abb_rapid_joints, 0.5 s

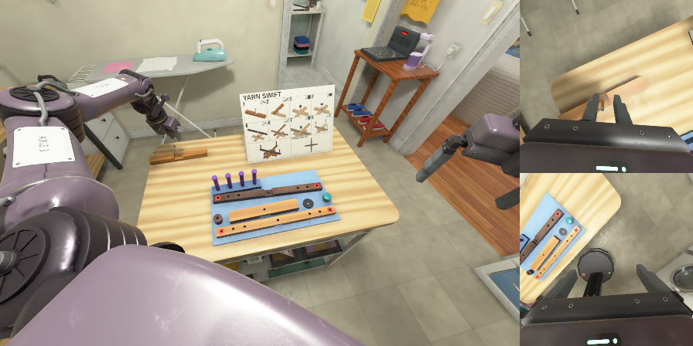R joints -32 146 54 103 -82 45 147, 454 -189 376, 0 0 -100, 0 -100 0, 110. L joints 103 71 -126 52 -56 19 89, 509 669 113, 28 5 -96, 19 -98 0, 26. Torso joints 777. Base. Head 28 51. Camera 123 39 643, 56 30 -78, 47 -88 0
T_ROB_R: MoveAbsJ [-31.9,146.4,54.0,103.1,-82.4,44.8,147.1], vmax, fine, tool0;
T_ROB_R: g_MoveTo 110.0;
T_ROB_L: MoveAbsJ [103.4,70.7,-126.0,51.7,-56.2,19.0,88.6], vmax, fine, tool0;
T_ROB_L: g_MoveTo 26.0;
Set_torso [777.1];
Set_base [0.0,0.0,0.0];
Set_head [28.2,50.6];

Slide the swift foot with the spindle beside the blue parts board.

T_ROB_R: MoveAbsJ [-31.9,146.4,54.0,103.2,-82.3,44.7,147.2], vmax, fine, tool0;
T_ROB_L: MoveAbsJ [104.0,69.6,-127.3,49.3,-61.3,20.6,86.2], vmax, fine, tool0;
Set_base [-0.1,-0.2,0.0];
